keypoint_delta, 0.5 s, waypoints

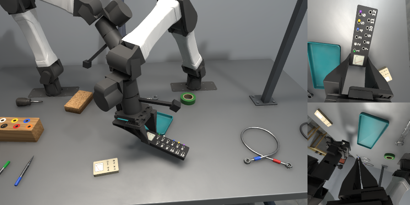R -99 394 631, 53 71 -47, 14 47 87, 4. L -7 491 469, 15 98 -10, -47 -1 -88, 44. Camera 548, 0 61 79, 100 0 0

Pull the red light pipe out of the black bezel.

R494499500489520519484514512 L498533500509497502515494474
